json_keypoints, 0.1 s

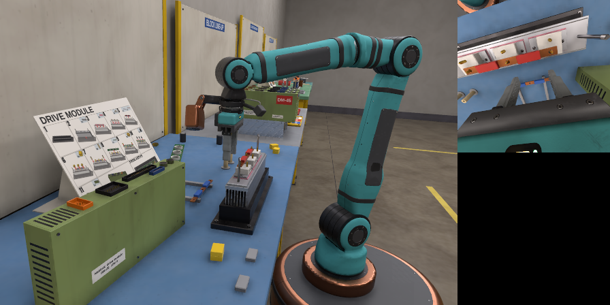R 450 222 159, 1 0 -100, 8 100 0, 58. Camera 297 1130 433, 16 -95 -28, -98 -18 4
{"arm": {"points": [449.0, 222.7, 279.0, 446.6, 183.3, 159.1, 452.7, 261.1, 158.8]}}

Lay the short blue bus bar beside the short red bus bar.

{"arm": {"points": [498.7, 219.0, 237.7, 496.3, 179.5, 117.9, 502.3, 257.3, 117.5]}}
